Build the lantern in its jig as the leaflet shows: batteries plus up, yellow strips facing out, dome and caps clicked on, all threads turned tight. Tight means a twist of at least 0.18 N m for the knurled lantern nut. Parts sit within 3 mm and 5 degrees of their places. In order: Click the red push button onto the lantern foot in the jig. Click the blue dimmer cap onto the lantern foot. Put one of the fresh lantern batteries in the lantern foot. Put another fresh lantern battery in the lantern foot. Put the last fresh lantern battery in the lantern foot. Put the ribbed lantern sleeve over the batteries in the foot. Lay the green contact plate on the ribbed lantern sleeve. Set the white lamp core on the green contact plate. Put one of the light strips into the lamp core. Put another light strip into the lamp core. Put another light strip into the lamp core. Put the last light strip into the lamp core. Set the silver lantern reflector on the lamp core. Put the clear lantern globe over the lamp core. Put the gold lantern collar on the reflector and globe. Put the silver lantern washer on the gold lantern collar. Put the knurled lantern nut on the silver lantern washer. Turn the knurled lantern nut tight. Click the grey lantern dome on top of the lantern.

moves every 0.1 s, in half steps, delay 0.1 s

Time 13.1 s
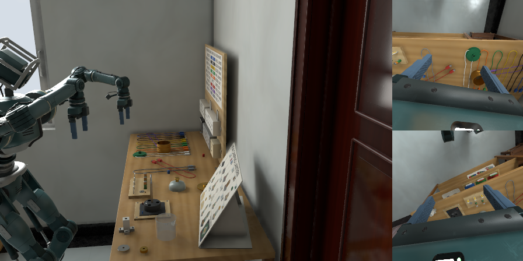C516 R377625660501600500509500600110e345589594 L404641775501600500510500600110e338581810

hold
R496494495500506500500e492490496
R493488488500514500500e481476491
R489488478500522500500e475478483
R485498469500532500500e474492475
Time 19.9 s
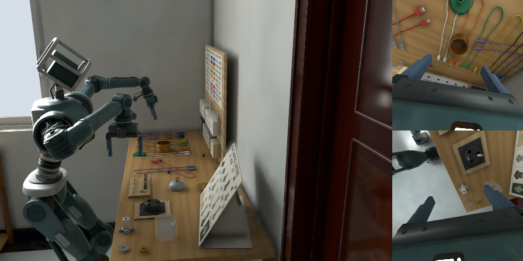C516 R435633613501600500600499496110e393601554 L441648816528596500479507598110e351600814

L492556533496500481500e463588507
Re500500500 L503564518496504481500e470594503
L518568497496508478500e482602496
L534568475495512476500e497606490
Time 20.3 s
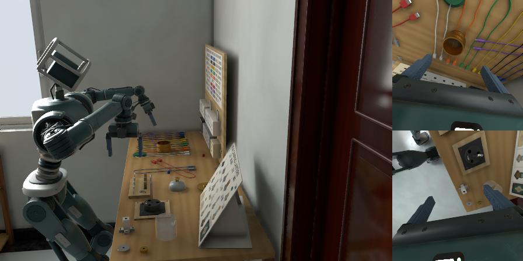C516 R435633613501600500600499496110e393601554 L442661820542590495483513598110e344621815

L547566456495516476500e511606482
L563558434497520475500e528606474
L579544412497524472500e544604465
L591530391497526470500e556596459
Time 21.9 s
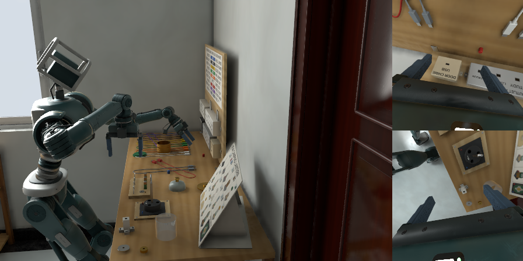C516 R435633613501600500600499496110e393601554 L500672777561578487507510599110e394645793

L523482538510482507500e528462497
L519482536509484506500e525464497
L515480534508486504500e520468497
L513480531507488502500e516472498
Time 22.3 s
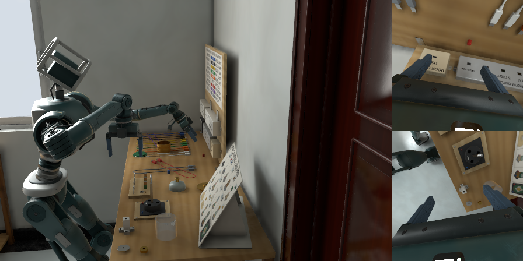C516 R435633613501600500600499496110e393601554 L505667786557582501494503600110e399638793

L509484526505490504500e513476498
L507488520504492502500e510482497
L505490514503494500500
L503494508503496500500
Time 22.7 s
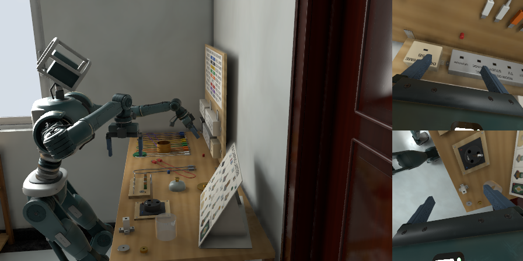C516 R435633613501600500600499496110e393601554 L506665790556582507488500599110e402634792

hold
hold
L498496501500500500460
L498476501500500500460
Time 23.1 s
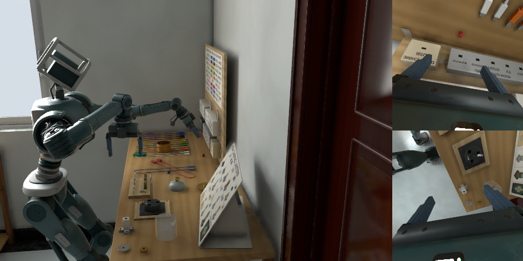C516 R435633613501600500600499496110e393601554 L506664790556583507488500599100e402633792

L497450500500500500460
L486430498499498498460
L475430496499494498460
L482476496500494500460
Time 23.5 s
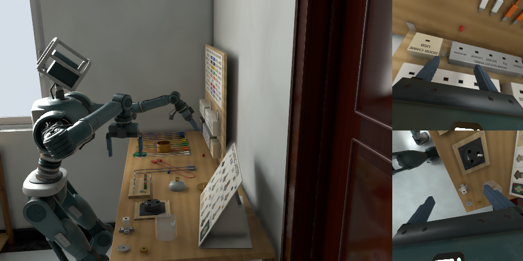C516 R435633613501600500600499496110e393601554 L503651789556582508486500599069e401629794

L498528497500496500462
L511558502
L520558503
L520558500
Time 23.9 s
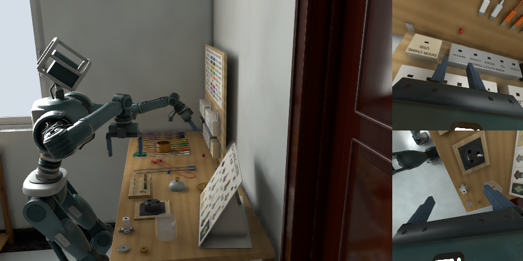C516 R435633613501600500600499496110e393601554 L505661789556582509484500599031e401633793

L520560500
L520560503e509514486
L520558503
L520556503
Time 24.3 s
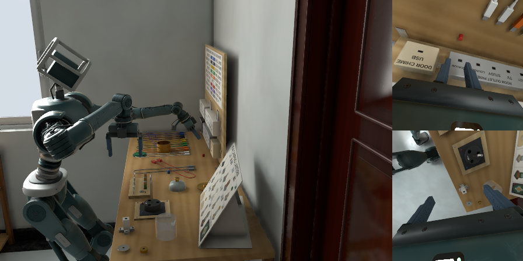C516 R435633613501600500600499496110e393601554 L509673790556582509484500599031e404636789

L520558500
L518558501
L518556501
L517550503
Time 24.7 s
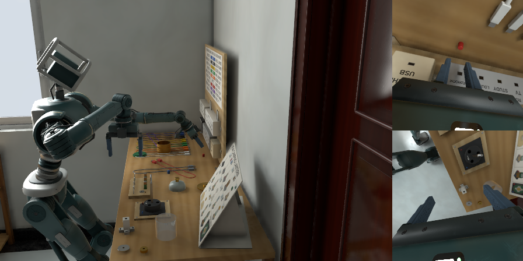C516 R435633613501600500600499496110e393601554 L513686790556582509484500599031e407640783

L514542502
L508524501
hold
hold
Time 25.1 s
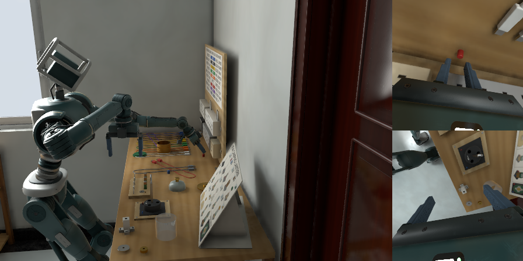C516 R435633613501600500600499496110e393601554 L515691790556582509484500599031e410641779

hold
hold
L500516503
L501530504
L502530503
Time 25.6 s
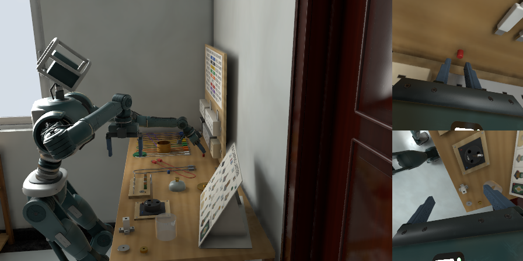C516 R435633613501600500600499496110e393601554 L515694791556582509484500599031e410642778

L501518502
L500510500
hold
L500500500
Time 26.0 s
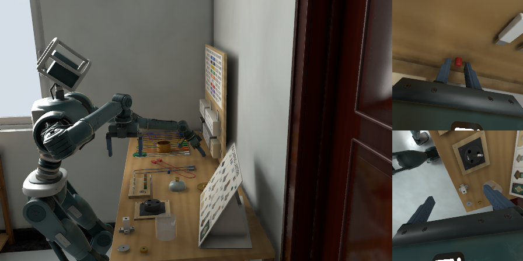C516 R435633613501600500600499496110e393601554 L516698791556582509484500599031e411642776

L500498500500500500477
hold
L500500500
hold
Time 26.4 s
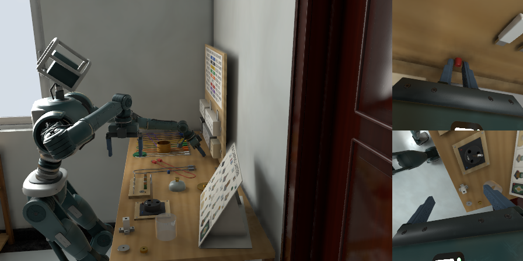C516 R435633613501600500600499496110e393601554 L516697791556582509484500599014e411642776

hold
hold
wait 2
L494486485498504504500
L484476465498508507500
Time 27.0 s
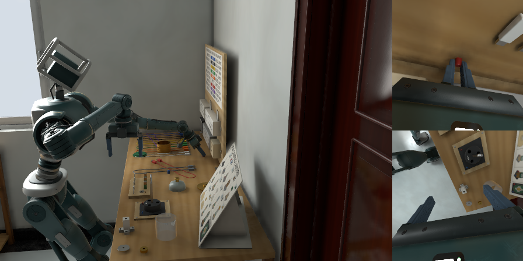C516 R436633613501600500600499496110e393601554 L515696790555583508485501599014e410642777

L473480443498510511500
L463494426499514516500e489500518
L456498410498518521500e494498509
L452498401498520524500
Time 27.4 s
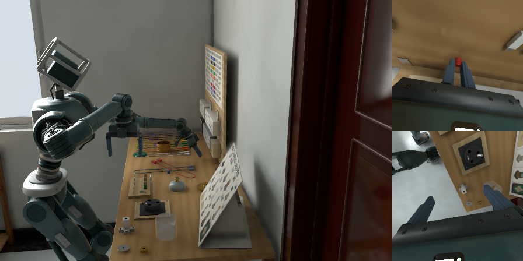C516 R435633613501600500600499496110e393601554 L506693772545589501497500600014e407643781

L449500396499522523500
L450500398499522523500
L450498398501522524500
L451498397502520523500
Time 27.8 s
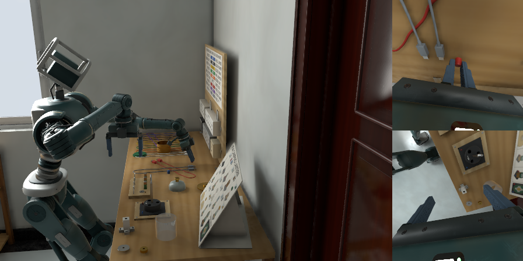C516 R435633613501600500600499496110e393601554 L495693750529596496513500599014e409644779

L453498398503520518500
L453496398502522516500
L451498400502522513500
L454496400503520510500e516502468
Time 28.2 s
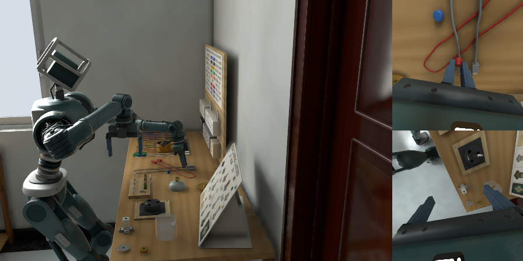C516 R435633613501600500600499496110e393601554 L486693730519598495527500596014e412645772

L455496402502520506500e516502468
L457496400500520503500e514506465
L455498399498520501500
L455496399499522498500
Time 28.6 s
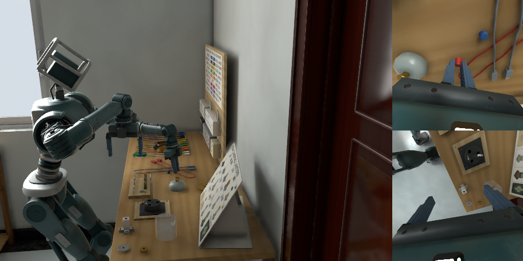C516 R435633613501600500600499496110e393601554 L476692708515599493541500591014e415647764

L457496400498522494500
L458496399494520492500
L460496398492520489500
L459496396489520486500
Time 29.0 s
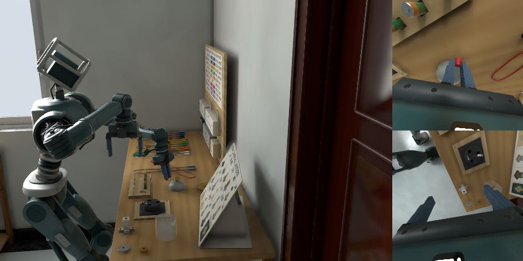C516 R435633613501600500600499496110e393601554 L466691683520597486557500582014e416650755

L459494396487520485500
L459494396487522485500e500512460
L459494396485522483500e501510457
L459494396484520482500e498512457
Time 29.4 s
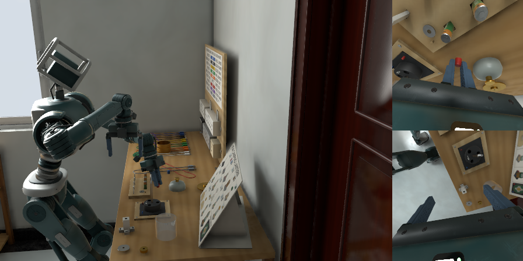C516 R435633613501600500600499496110e393601554 L457690661529592472569500572014e416653746

L459494396484520485500
L461494400484520485500
L468494419486516488500
L477496445490510493500
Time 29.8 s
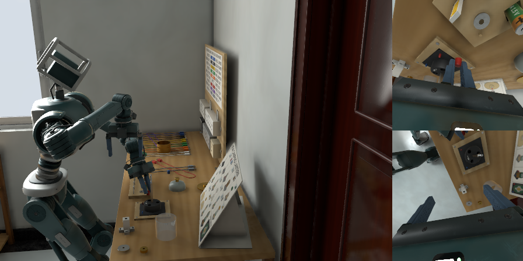C516 R435633613501600500600499496110e393601554 L449689641533585459578500563014e415656736

L489498471495506496500
hold
hold
hold
L496496488497502500500
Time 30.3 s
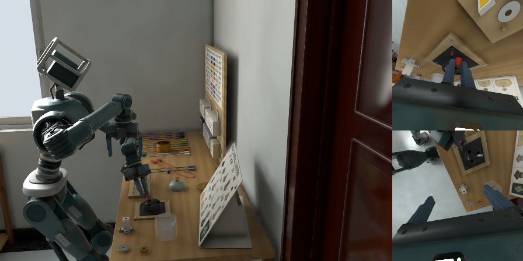C516 R435633613501600500600499496110e393601554 L448689639533584457579500562014e415656734

L492496476496504498500
L491508477498502497500
L494520485498502497500
L498516494
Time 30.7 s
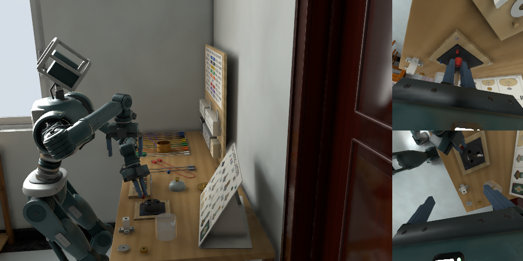C516 R435633613501600500600499496110e393601554 L446690635534583455580500560014e414657732

hold
L500502500
hold
L500500500
hold
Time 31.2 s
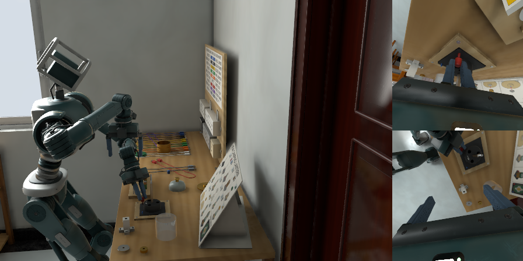C516 R435633613501600500600499496110e393601554 L446691634534582454580500560014e413658732

L500502500
L502506499
L502510499501500502500
L500510500
L498510501
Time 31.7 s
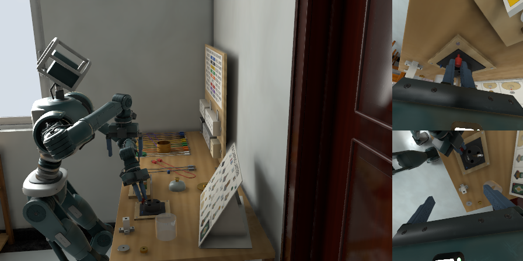C516 R435633613501600500600499496110e393601554 L447693634533583455580501560014e413658732

L500512500
L500512500
L500510500
L500510500
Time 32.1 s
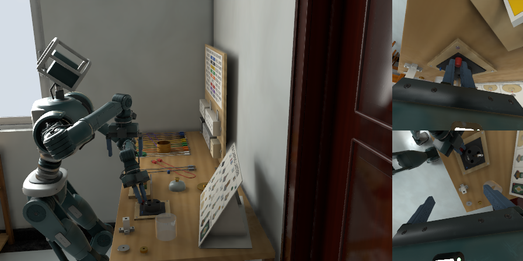C516 R435633613501600500600499496110e393601554 L446695634534582454580500560014e412659732

L500514500
L500514500
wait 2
L500510500
L500508500501500502510
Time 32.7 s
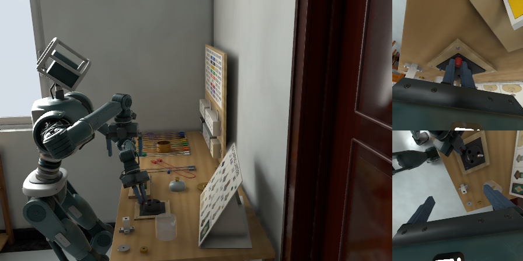C516 R435633613501600500600499496110e393601554 L446695634534582454580500560015e412659732

L500506500
hold
hold
hold
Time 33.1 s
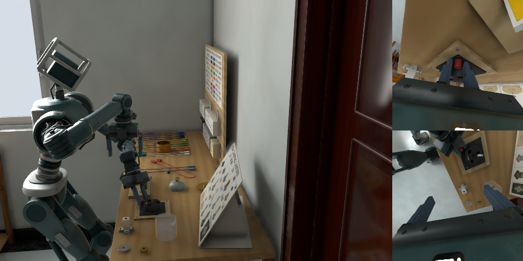C516 R435633613501600500600499496110e393601554 L446696634533583455580501560024e412659732

hold
L500478500
L501458504500498500500
L506460525504488502500
L514476549506478505540e511486522
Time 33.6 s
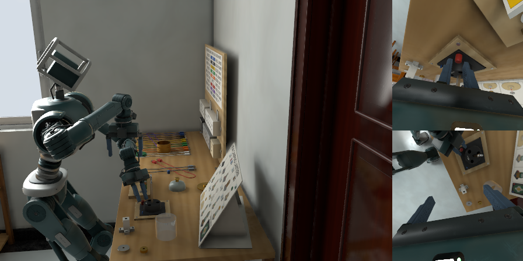C516 R435633613501600500600499496110e393601554 L447690635534583455579501561024e414657732

L517490567509472508540
L519494576510468510540
L517498577510466510540
L517500577508466511540
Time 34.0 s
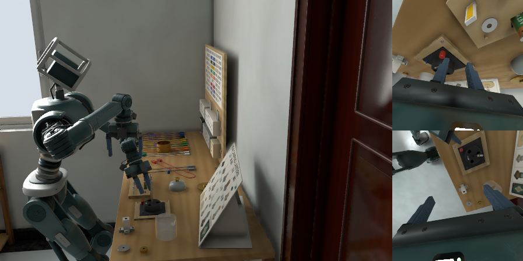C516 R435633613501600500600499496110e393601554 L451687652537588471561501579051e415656739

L517500577508466511540
L517498577507466512540
L517498577507466512540
R501500504500500500460 L516498575508466514500
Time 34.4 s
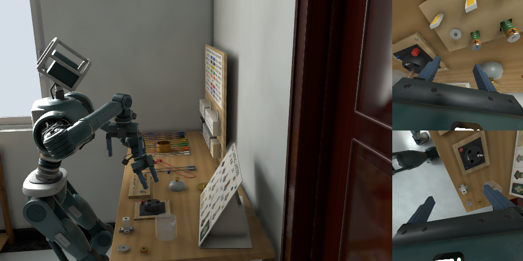C516 R435633613501600500600499496110e393601554 L454687667535592483542501591083e414657746

R504500519503502500460 L516498575505466514500e500492530
R511502539504506499460 L516498575505466514500
R519518563507510500460 L516498575502466513500
R522538581509512498460 L515500574502466513500
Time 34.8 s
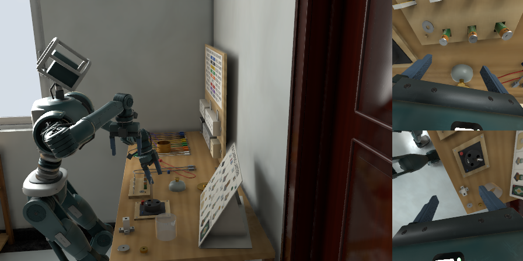C516 R437634619501600503600499493082e398598557 L457686683528596494517501598109e413656753

R524546589509512498460 L514500577502466513500
R523546592510512500462 L513498575501466514500e498484538
R526546593512514499500 L512496573499466516500e502474546
R526546593510514497500 L512496573498466514500e500472547
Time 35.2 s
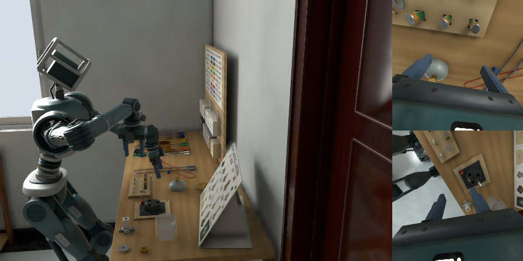C516 R442643639502600509599500483046e412596566 L460686700518598501491501600109e412653762

R525546591510512497500 L509498573498466514500e496474548
R525546591512512496500 L506498572498468514500e494472546
R526548590512514496500 L505496571497468512500e490472550
R528546591510514497500 L503496572497466512500e485482543
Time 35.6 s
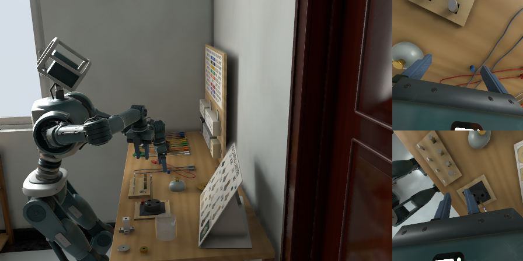C516 R448655661505598518596500473031e424597579 L462685718506600502463501593109e411647772

R526546593510514497500 L503498572494466512500e481492539
R526546593511512494500 L501498572492466513500e479486543
R526546590511512494500 L499496570492466513500e480478544
R528546591511514494500 L499496570493466510500e477486539
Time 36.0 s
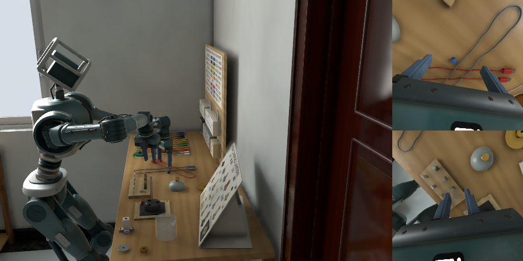C516 R453664679509597523594500465031e434601594 L462684732498600497443501582109e407644782

R528546591511514494500 L497498570493466510500e473492537
R528546591511514494500 L495496571490468510500e472494536
R529546590509512496500 L495496571490468510500
R529546590509512496500 L494498569490466510500
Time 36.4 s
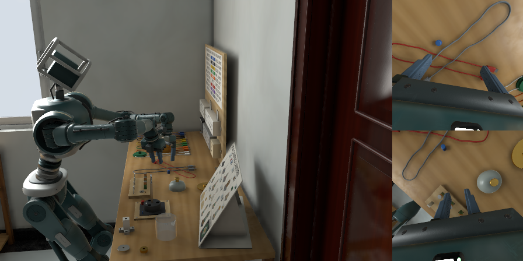C516 R459675701514594530589501455031e440607612 L461683749491599488422501563109e400642789

R529546590510514493500 L491496569489466508500
R526546590510514493500 L491496569488466507500
R526546590510514493500 L491496569489466506500
R527544584510512493500 L491496566489468506500
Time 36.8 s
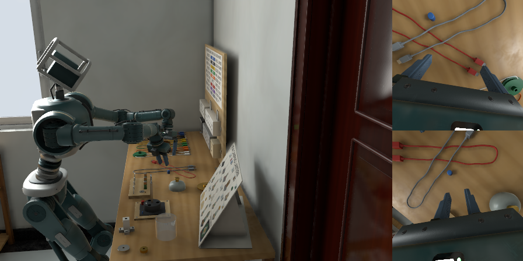C516 R464684718520592534585501447031e441615630 L460683762490597478410501543109e393642796

R521540559506508495500 L492498553491476504500
R513534535505506496500 L494498536494482502500
R506520515 L497498517496490501500
R502508503
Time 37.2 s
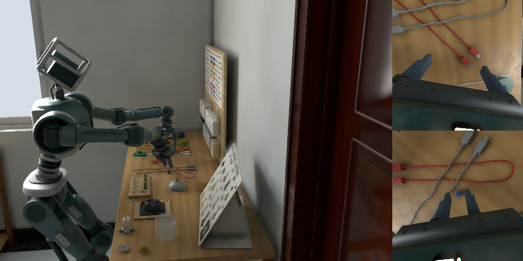C516 R468692730525590536582501442031e439621639 L458682772493595470404501527109e389641799

L500500500
hold
R500502500
R501516502499500498500 L500500500
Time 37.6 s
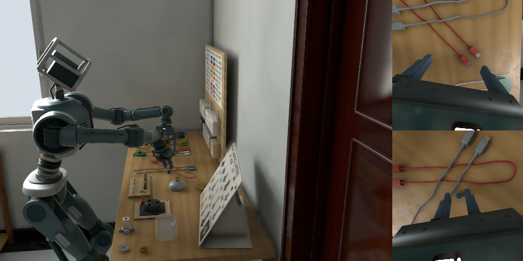C516 R468692730525590537582501442031e439622639 L458682772492595469404501527109e389641799

R501530502
R500530500
R502522499
hold
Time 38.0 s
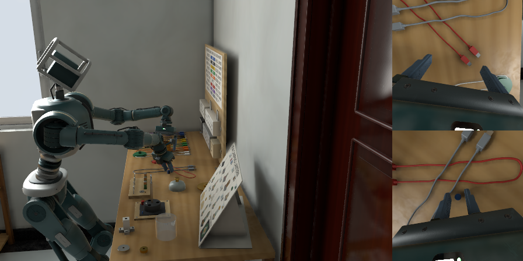C516 R468698730526590536582500442031e439625640 L458682772492595470404501527109e389641799

hold
R500500500500500500477
hold
hold
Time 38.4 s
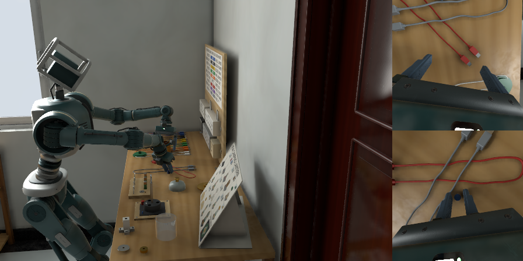C516 R468698730526590536582500443017e439625640 L458682772492595470404501527109e389641799

hold
hold
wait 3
R499474496 L499490513498494501500
R497450485 L497482527496486501500
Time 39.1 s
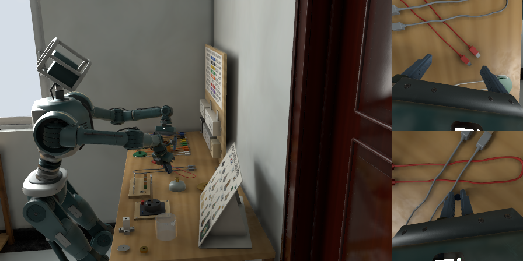C516 R468698730525590536582500443014e439624639 L458682773492595469404501527109e389641800

R491444454500504500500 L493486545491478502500
R483454423500506500500e512452422 L491496559487472502500
R480464405500506500500 L493498565487468502500e470490520
R477472398498506501500 L494498566488468501500
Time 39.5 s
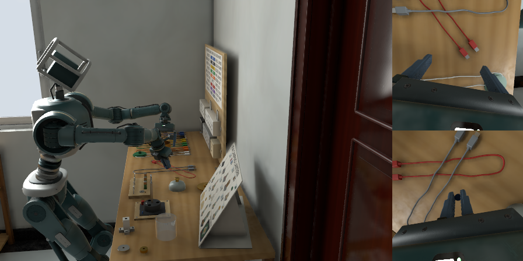C516 R465686715527589536580500440014e441614624 L457679785498592460400501506109e383639803

R476476396498508501500 L494500566487468499500
R476478396498508501500 L493502568487468499500
R477476398498508501500 L495500568488468497500
R477478398498508501500 L495500568488468497500
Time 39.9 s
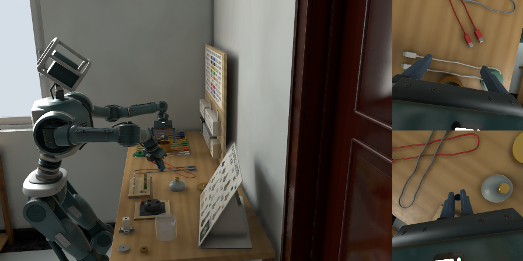C516 R460681696529589534577500436014e438609602 L455679798508588453401501484109e378638806

R477478398500506500500 L494500566488468497500
R477478398500506500500e450482402 L495500564490470497500
R477476398498508501500e443480405 L497508547493478498500
R477476398498508501500e435486411 L499516528496486498500
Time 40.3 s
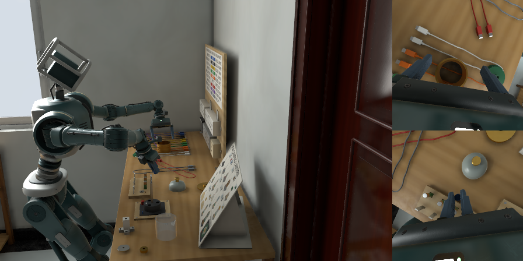C516 R456676674531589533573500432014e427606581 L454679812522583449407501462109e375637808

R477476398498508501500 L499514513
R477478398498506501500 L501506504500498500500
R477478398498506501500
R477478398500508500500
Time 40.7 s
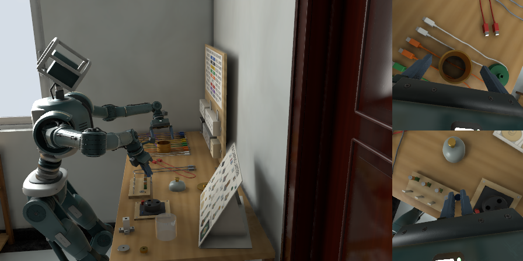C516 R451670651532590531569500428014e408606562 L454682815524582448409501458109e375638807

R476478396500508500500
R477482398498506501500
R481492397498508501500
R485508399498508501500
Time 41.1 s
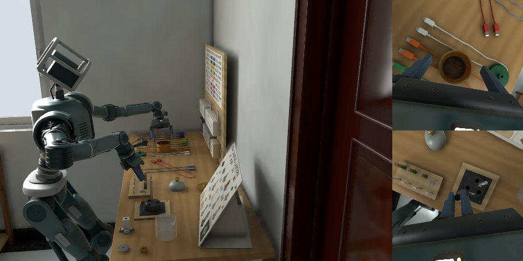C516 R446666629534590529565499424014e383613549 L454681815524582449409501458109e375638807

R496540416500508500500
R508572440500506500500
R519590471498504501500 L500500500
R523592501498504501500
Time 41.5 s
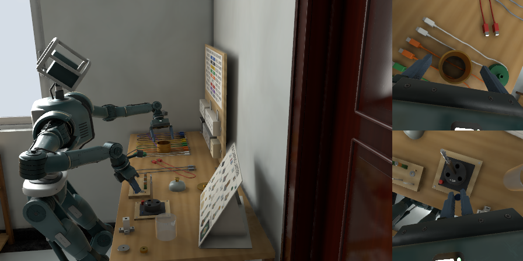C516 R446677613535590527561500421014e373616547 L454681815524582449409501458109e375638807

R521576515
R513552515
R507526510
hold
